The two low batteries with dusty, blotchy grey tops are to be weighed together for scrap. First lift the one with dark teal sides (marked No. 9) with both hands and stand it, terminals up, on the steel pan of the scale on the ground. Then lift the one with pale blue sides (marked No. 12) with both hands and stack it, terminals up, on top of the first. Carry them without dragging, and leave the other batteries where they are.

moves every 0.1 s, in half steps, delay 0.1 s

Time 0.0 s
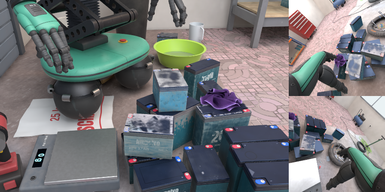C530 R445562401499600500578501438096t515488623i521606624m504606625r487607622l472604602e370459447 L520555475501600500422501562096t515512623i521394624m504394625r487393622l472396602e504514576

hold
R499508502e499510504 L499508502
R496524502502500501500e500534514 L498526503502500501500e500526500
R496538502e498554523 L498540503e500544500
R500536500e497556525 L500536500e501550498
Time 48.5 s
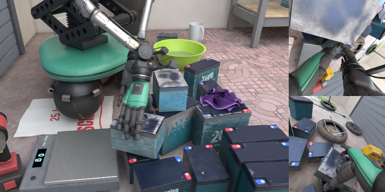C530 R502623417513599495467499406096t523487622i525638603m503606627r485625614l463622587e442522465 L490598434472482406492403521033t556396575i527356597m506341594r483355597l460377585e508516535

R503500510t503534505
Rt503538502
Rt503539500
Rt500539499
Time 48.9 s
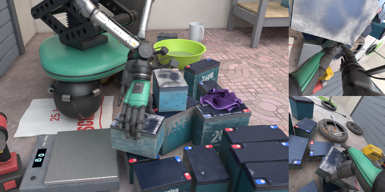C530 R503623419514599496468500405096t524504626i525638603m503613625r485625614l463622587e442522465 L490598434472482406492403522033t556396575i527356597m506341594r483355597l460377585e508516535

Rt504539497
Rt506537497m500475504 L500498500
Rm501473504
Rt504534498m501471505
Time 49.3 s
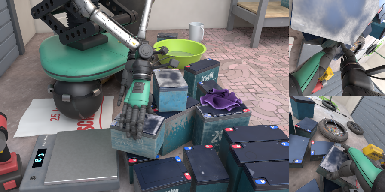C530 R503623419514599496468501405096t526510626i525638603m502617624r485625614l463622587e442522466 L490598434472481406492403522033t556396575i527356597m506341594r483355597l460377585e509516535

Rt502532498m501470504
R495500487
R491502481 L500500500
hold
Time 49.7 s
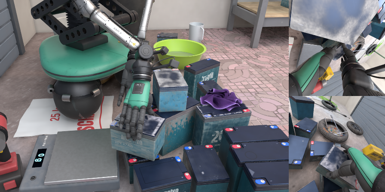C530 R503623418514599496468501405096t529511626i525638603m500617624r485625614l463622587e442522465 L490598434472481406492403522033t556396575i527356597m506341594r483355597l460377585e509516535

R492502487
R492502490 L500500500
hold
Rr501493503
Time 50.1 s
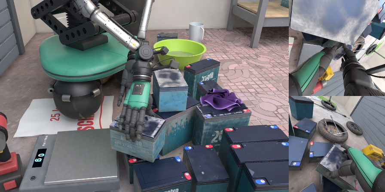C530 R503623417514599496467500405096t531511626i525638603m500617624r485625614l463622587e443522465 L490598434472482406492403521033t556396575i527356597m506341594r483355597l460377585e509516535

Rr502485507
Rr501485507
Rt497530498r499485506
Rt496530498r495484506
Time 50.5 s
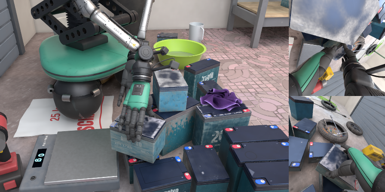C530 R503623416514599496468500405096t532512625i525638603m500617624r486618617l463622587e443521464 L490598434472482406492403522033t556396575i527356597m506341594r483355597l460377585e509516535

Rt495530499
Rt494529499r497486505
Rt493529499r499487505
Rt492529498
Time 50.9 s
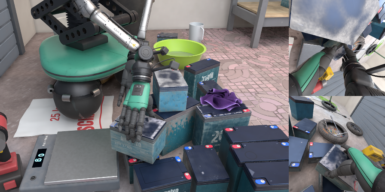C530 R503623416513599495468500405096t534512626i525638603m499616624r483616618l463622587e443521464 L490598434472482406492403522033t556396575i527356597m506341594r483355597l460377585e509516535

Rt490529498r500489504
hold
hold
R497500505 L500500493501504491500
R499498504 L499500484501508484500
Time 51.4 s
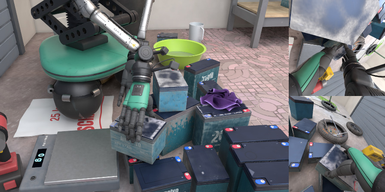C530 R503623416513599495468500405096t534513626i525638603m499616624r483615618l463622587e443521464 L490598434472482406492403522033t556396575i527356597m506341594r483355597l460377585e509516535

R499498504498500499500 L497502480503510482500
R502498504 L498502486502508487500
R506496509 L497496490
R508494513 L495490489
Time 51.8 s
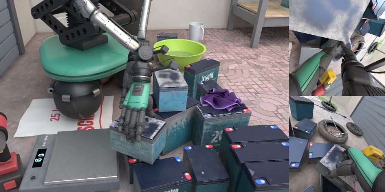C530 R503623415513599495468499405096t533513626i525638603m498616624r483615618l463622587e443521464 L489599431464486408483404521033t556396575i527356597m506341594r482355597l460377585e504513529

R512494518 L495488489499500502500
R512492521500502497500 L492486490
R514490522498504499500 L492484490495500504500
R514490525497506500500 L494480491492500504500m501501501
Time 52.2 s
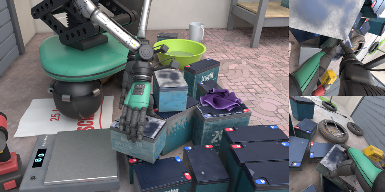C530 R504623416514599496469500405096t530513626i525638603m498618624r483618617l463622587e443522465 L489598430464488408482403519033t556396575i527356597m506340593r482352594l460377585e506513529

R516488526 L494474491489500505500m501501501
R517486529496508499500 L494470491487500505500i500502502
R517484529496510499500 L491468489484500506500m502501502
R517484529 L491466489482500505500i500503504m502501501
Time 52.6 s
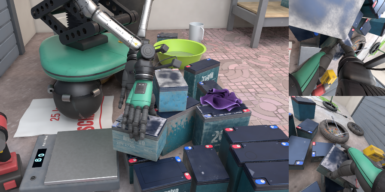C530 R505623418514599496469500405096t524513627i525638603m501620623r485621616l463622587e443522465 L489598429465489407484403518036t556396575i526353593m506338590r481351592l460377585e508514531

R513484526496510499500 L491468489482500505500m502501501
Lm502501501r502505507
R500496500500500500500 L500498500500500500500
hold
